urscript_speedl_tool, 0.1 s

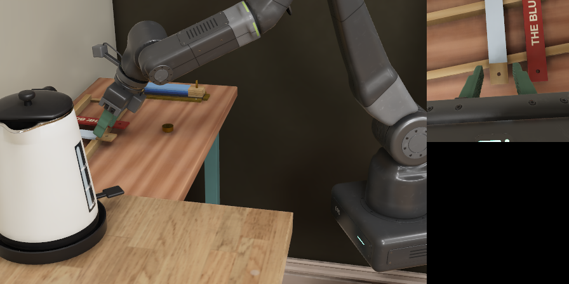R -243 573 1266, -50 85 16, 29 -1 96, 46. Camera 620, -1 44 90, 100 2 0

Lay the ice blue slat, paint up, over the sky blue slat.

speedl(in_tool([-0.027, 0.000, 0.039, 0.00, 0.00, 0.00]), a=5)
rq_move(149)
